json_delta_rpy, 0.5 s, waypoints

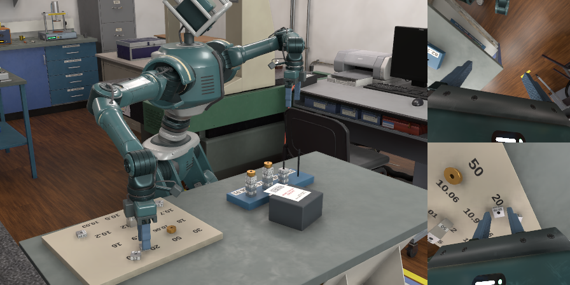R 253 -719 43, -1 0 -100, 69 -72 -1, 36. L 381 169 210, 0 0 -100, 0 100 0, 110. Base. Camera 879 -1665 678, -39 86 -32, 91 41 -1

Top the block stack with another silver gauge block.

{"right": {"position": {"x": 0.2, "y": 0.3, "z": -10.9}, "rotation": {"roll": 0.0, "pitch": -0.1, "yaw": 0.0}}, "left": {"position": {"x": 0.1, "y": -0.1, "z": -0.4}}, "base": {"forward": -0.1, "left": -0.1, "turn_left": 0.0}}
